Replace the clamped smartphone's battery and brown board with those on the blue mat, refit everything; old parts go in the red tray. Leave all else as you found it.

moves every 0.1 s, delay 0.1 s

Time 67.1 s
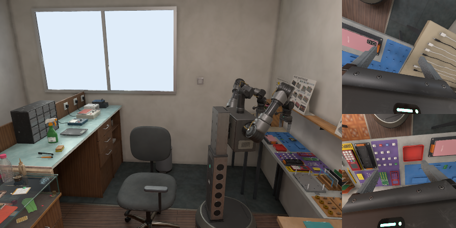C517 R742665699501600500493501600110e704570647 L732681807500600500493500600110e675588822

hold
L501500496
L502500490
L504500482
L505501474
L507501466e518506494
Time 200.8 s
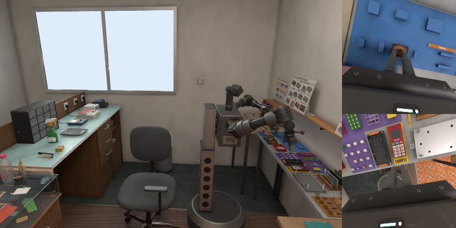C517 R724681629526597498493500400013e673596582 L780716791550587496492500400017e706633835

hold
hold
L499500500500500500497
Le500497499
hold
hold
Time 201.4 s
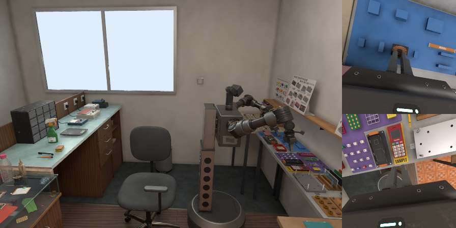C517 R724681629526597498493500400013e673596582 L780716791550587496492500400010e706632834

hold
L501498500
L500496500
L500491499
L497487498
L491483493
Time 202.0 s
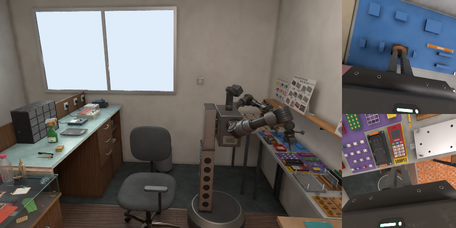C517 R725681629526597498493500400013e673596582 L780713790550587496492500400010e706630835

L482482487
L471486478
L462493472
L458498468e505488490
L456500466
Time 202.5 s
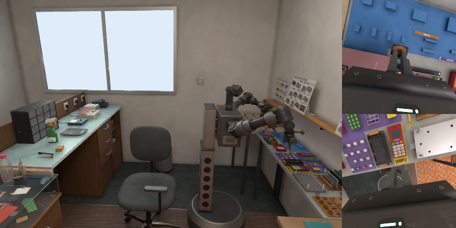C517 R724681629526597498493500400013e673596582 L767707781550586496492500400010e705626834

L456500467500501501500
L458501469
L464503473
L472504478
L480506485
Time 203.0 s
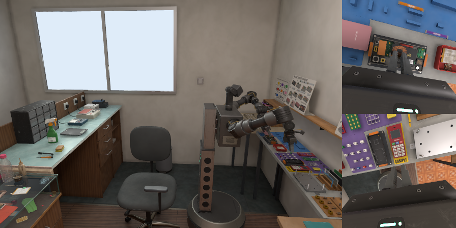C517 R724681629526597498493500400013e673596582 L746708765550587496491500400010e711621824

L488507491
L494505497
hold
L500500500
hold
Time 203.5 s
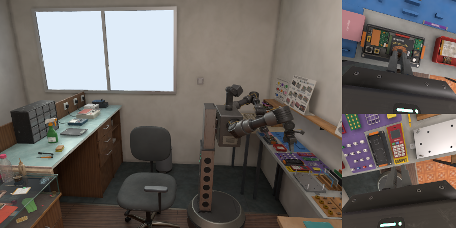C517 R724681629526597498493500400013e673596582 L742710762549587496491500400010e714621818

hold
L500503500
L500506500
L500505500
L500502500500500500507
hold
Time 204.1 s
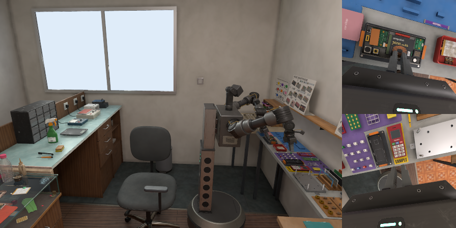C517 R725681629526597498493500400013e673596582 L742711762549587496491500400010e715622817

hold
hold
hold
hold
L500497500
L502495500e499494497
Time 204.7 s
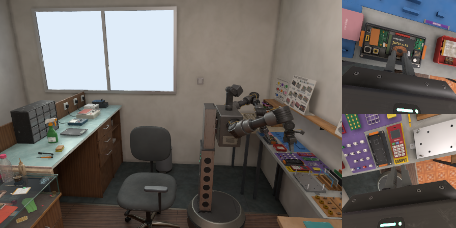C517 R724681629526597498493500400013e673596582 L742711762549587496491500400017e715622817

L509496499e499495499
L515498498500500499500
L512502499
L505505500
L501505500
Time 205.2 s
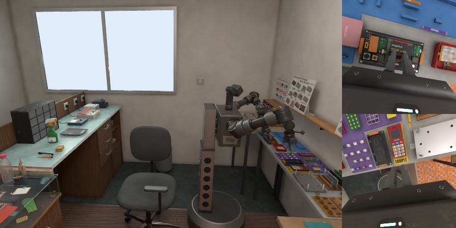C517 R725681629526597498493500400013e673596582 L747711761550587496491500400017e715622817

L500505500
L500507500
L500508500
hold
hold
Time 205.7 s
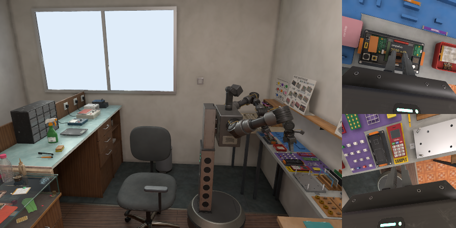C517 R724681629526597498493500400013e673596582 L746711761551586496491500400017e715622817

L500502500
L500497500
L503491496500500500500
L508487491500500498500
L515489481499500495500
L523495473499500493500
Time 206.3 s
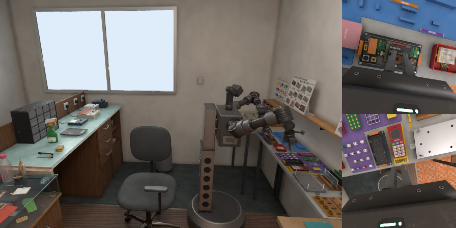C517 R724681629526597498493500400013e673596582 L749708759552585496491500400017e716620814

L529499466499500491500
L532499463499500490540e514505462
L531500463499500490540e512505464
L529500466499500491540
L524504471499500492540
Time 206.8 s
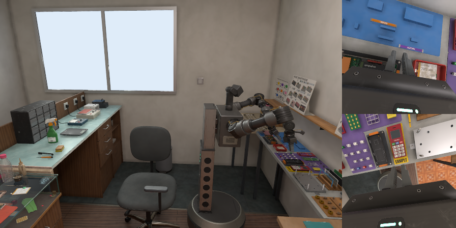C517 R725681629526597498493500400013e673596582 L763707743563577495491500400021e722622799

L518508478499500494540
L511510487500501496540
L505509494500501498533
L502506499
hold
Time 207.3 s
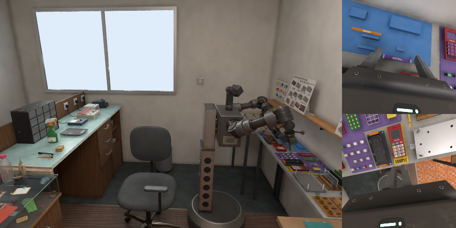C517 R725681629526597498493500400013e673596582 L771711733570571494491500400097e725629790

hold
hold
L500507499
L500513499500499499500
L500514500
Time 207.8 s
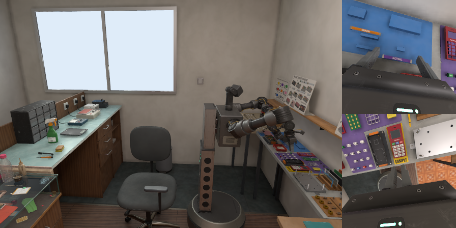C517 R724681629526597498493500400013e673596582 L771713733570571494491500400097e726631789

L500510500
L499505500
hold
hold
L500500500
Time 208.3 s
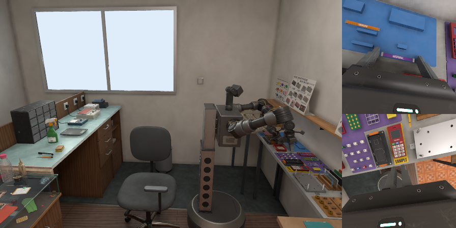C517 R725681629526597498493500400013e673596582 L771717733571570494492500400097e726633788

L500500500500500500488
hold
hold
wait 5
L500498500
L500496500
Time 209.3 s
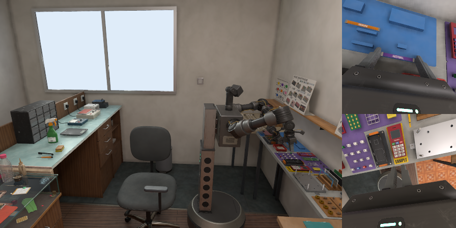C517 R725681629526597498493500400013e673596582 L771717733571570494492500400090e726633788

L500492500
L499488502
L496482507
L492479514
L485483526e492481525
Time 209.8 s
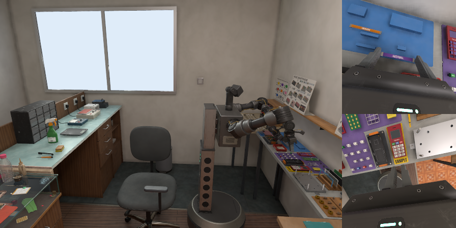C517 R725681629526597498493500400013e673596582 L770711734571570494491500400090e725628792

L479490536
L477495542
L477499542
L480502536
L483504528
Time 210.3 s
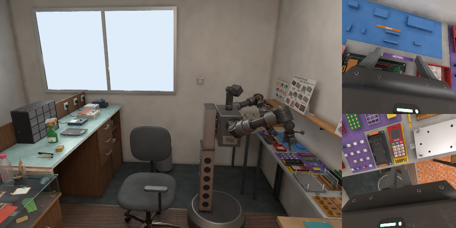C517 R724681629526597498493500400013e673596582 L759707753571570494491500400090e719624810

L489506519
L493507511
L497505505
hold
hold
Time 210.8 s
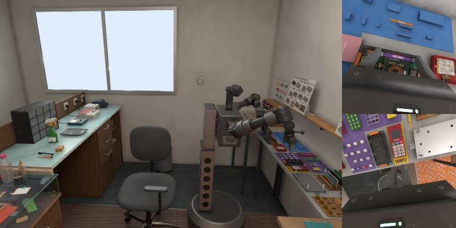C517 R725681629526597498493500400013e673596582 L755709760571570494492500400090e717626816

hold
L500501500
L500503500
L500504500
L500503500
L500502500
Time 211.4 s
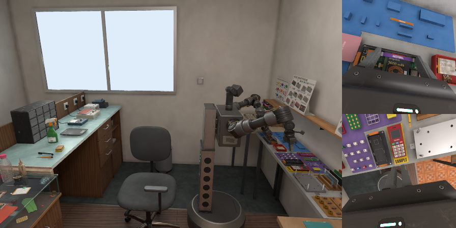C517 R725681629526597498493500400013e673596582 L755711760571570494492500400090e717628816

L500501500500500500510
hold
hold
hold
hold
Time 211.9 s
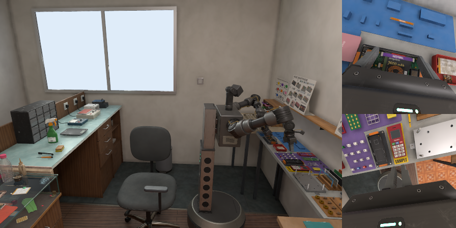C517 R725681629526597498493500400013e673596582 L755711760571570494492500400100e717628816

L500500500500500500492
hold
hold
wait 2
L501497500
L501495500
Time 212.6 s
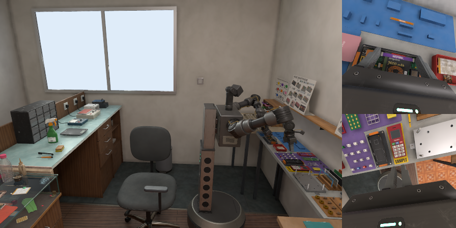C517 R725681629526597498493500400013e673596582 L755711760571570494492500400092e717628816

L501496500
hold
hold
L500499500499500501480
hold
L500499500500500500500
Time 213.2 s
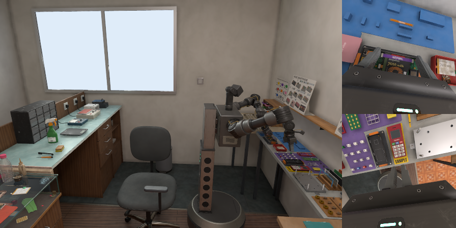C517 R725681629526597498493500400013e673596582 L755710760570571494492500400088e716627817

L500500500
L500501500
L500503500e500500500
L500505500e501502499
L500506500e501504500
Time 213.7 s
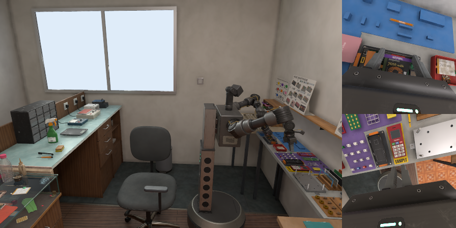C517 R724681629526597498493500400013e673596582 L755710760570571494492500400072e717627816

L500507501e501505500
L499509501
L499511501
L500511501
L500511501
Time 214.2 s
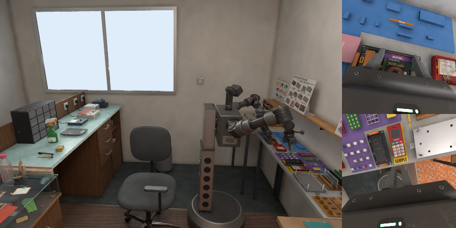C517 R724681629526597498493500400013e673596582 L755711760572569494492500400072e717628816

hold
hold
L499505501
L500499501
L504493500
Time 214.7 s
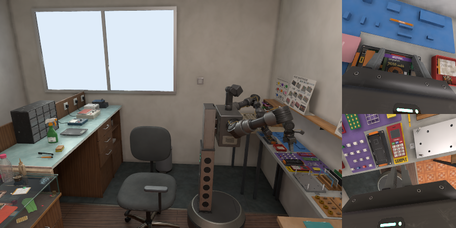C517 R724681629526597498493500400013e673596582 L755711760571570494492500400072e717628816

L509487500500500503500
L519488499500500505500
L531493498501500507500
L542499498501500509500
L548501497501500510525e504501492
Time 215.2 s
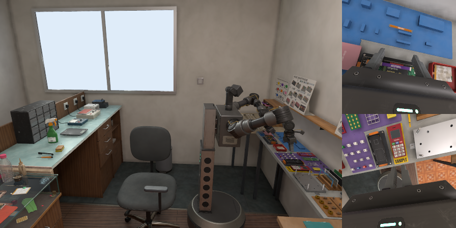C517 R724681629526597498493500400013e673596582 L763707760566575495492500400072e715625818

L548502497500500510500e507500485
L545501497500501509500
L537504498501501507500
L529508498501500505500
L518511499500500503500
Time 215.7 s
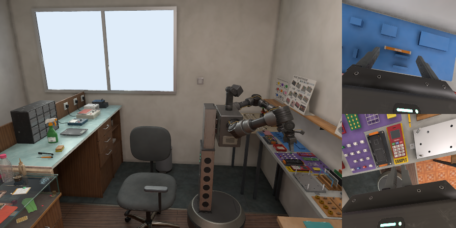C517 R724681629526597498493500400013e673596582 L788709759552585495491500400097e720628808

L509510499500500502500
L503506500
L500502500
hold
hold
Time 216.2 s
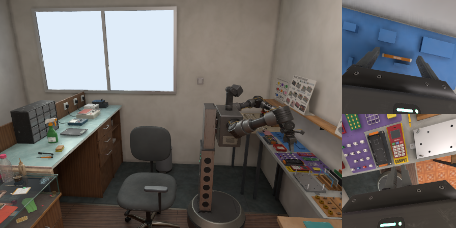C517 R724681629526597498493500400013e673596582 L791712758550587496491500400097e721630806

L500508500
L500514500
L500515500
L500510500
hold
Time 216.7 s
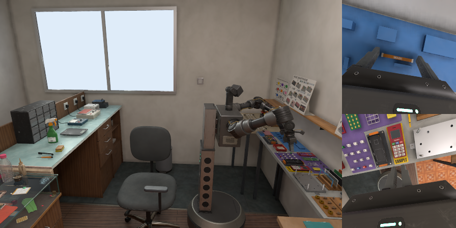C517 R725681629526597498493500400013e673596582 L792716758550587496491500400097e722632806

L500501500
hold
L500500500500500500488
hold
hold
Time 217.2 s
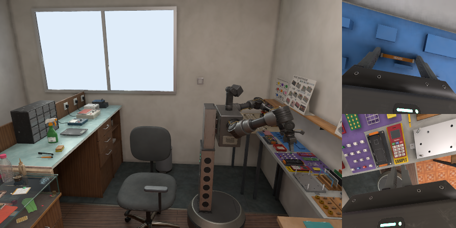C517 R725681629526597498493500400013e673596582 L792718758550587496491500400090e722633806

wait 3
L500498500
L500495500
L499490500
L497485500
L488480501
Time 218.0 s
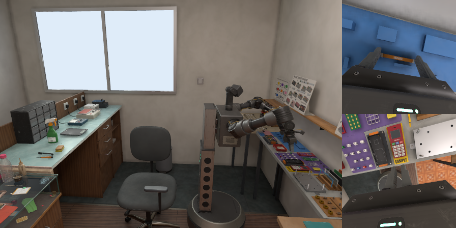C517 R725681629526597498493500400013e673596582 L791714759550587496491500400090e721631807

L476479502
L461484503e489482519
L449492503e489485519
L444498504e489489519
L445500503
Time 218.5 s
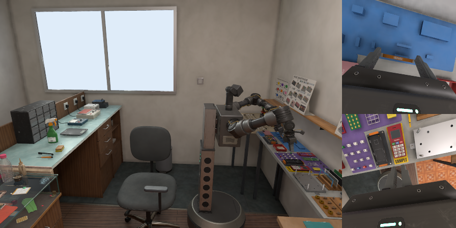C517 R724681629526597498493500400013e673596582 L774707759550586495491500400090e717624814

L452503503
L461504502
L473507502
L484508501
L493506500
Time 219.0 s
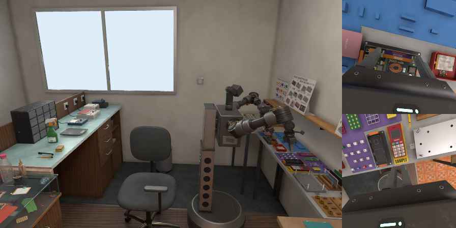C517 R724681629526597498493500400013e673596582 L753709761550586496491500400090e714623819

hold
hold
hold
L500503500
L500506500
hold
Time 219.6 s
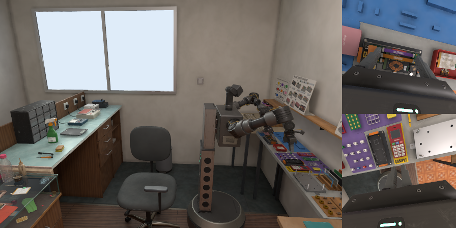C517 R724681629526597498493500400013e673596582 L752711761550587496491500400090e715624818

L500501500500500500510
hold
hold
L500500500
hold
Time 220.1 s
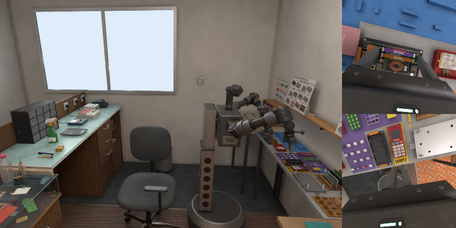C517 R725681629526597498493500400013e673596582 L752711761550587496491500400100e715624818

L500500500500500500492
hold
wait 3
L499498500
L499495501
hold
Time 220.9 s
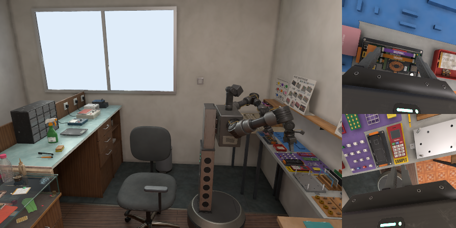C517 R725681629526597498493500400013e673596582 L752711761550587496491500400092e715624818

hold
L500500500
L500500500500500500480
hold
hold
hold
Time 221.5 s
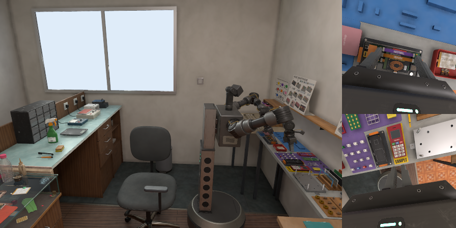C517 R725681629526597498493500400013e673596582 L752710761550587496491500400073e715623818

hold
hold
L500502500
L500504500
L500506500
L500506500
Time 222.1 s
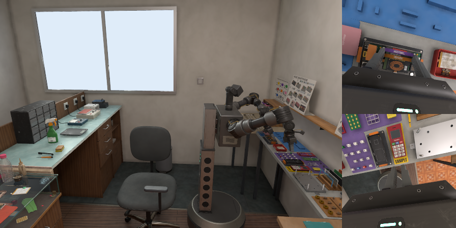C517 R724681629526597498493500400013e673596582 L752711761550587496491500400072e715624818

L500508500
L500510500
L500511500
hold
hold
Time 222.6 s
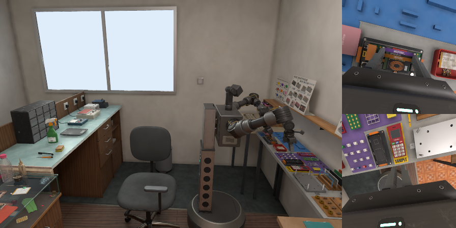C517 R724681629526597498493500400013e673596582 L752711761551586496491500400072e715625818

L500505500
L500500501e499495499
L500496503500500504500
L500493507500500506500
L499494511501500509500
L499499515501500513500
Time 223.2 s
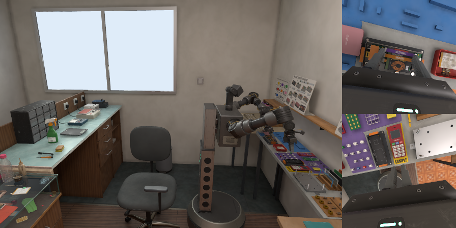C517 R724681629526597498493500400013e673596582 L752710763543590496491500400072e713622821

L500501519502500517500
L500502522502500518460
L499501522502500518460
L499501521502500518460
L499501517501500515460
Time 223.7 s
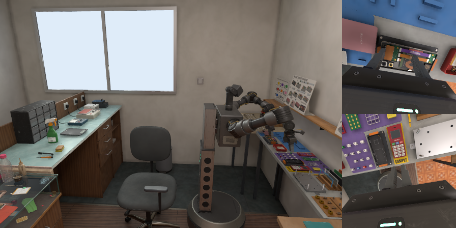C517 R725681629526597498493500400013e673596582 L752710773517599499491500400062e711622823

L499502513501500512460
L499504509501500508460
L500505506501500505500
L500505503
L500504501
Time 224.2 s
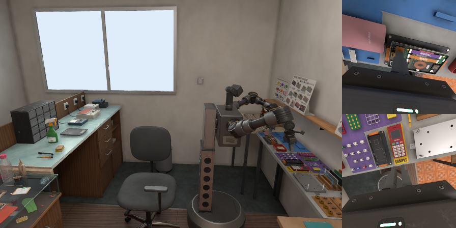C517 R725681629526597498493500400013e673596582 L751712778500600500491500400000e713623821

L500502499
L500501498
L500501498
L499501498
L499499498
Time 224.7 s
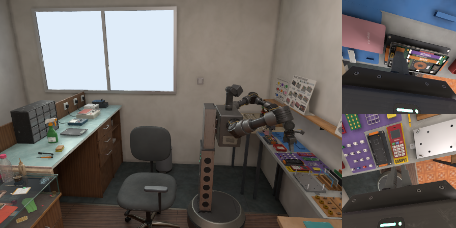C517 R724681629526597498493500400013e673596582 L751712778500600500491500400000e713623821

L500496499
L500492500
L500490500
hold
L500498500500500500540
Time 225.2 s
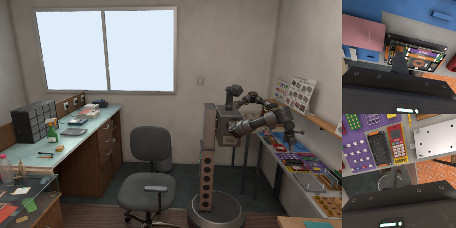C517 R724681629526597498493500400013e673596582 L751709777500600500491500400000e713621821

L500500500
hold
hold
hold
hold
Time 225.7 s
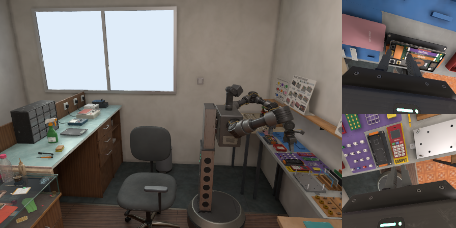C517 R724681629526597498493500400013e673596582 L751709777500600500491500400040e713621821

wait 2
L499499506500500500484
L497498513e494496508
L494498521
L492499528
L490499537
